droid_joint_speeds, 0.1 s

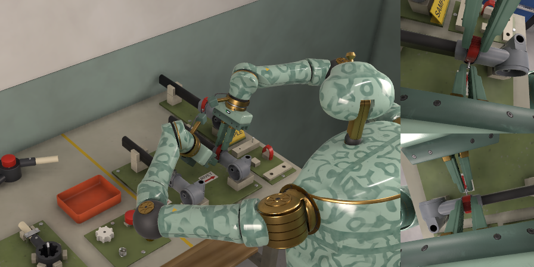R joints 109 21 -90 89 -103 87 -48, 541 0 103, -1 34 -94, 100 0 -1, 14. L joints 82 36 -69 96 -102 76 -60, 541 39 62, -1 -69 -72, -100 1 1, 6. Torso joints 214. Base. Camera -529 1110 1249, 59 -56 -59, -66 -75 5

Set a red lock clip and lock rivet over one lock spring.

[0.00, 0.00, 0.00, 0.00, 0.00, 0.00, 0.00, 1.00, 0.01, -0.06, -0.01, -0.01, -0.03, -0.02, 0.05, 1.00, 0.000, 0.000, 0.000, 0.00]
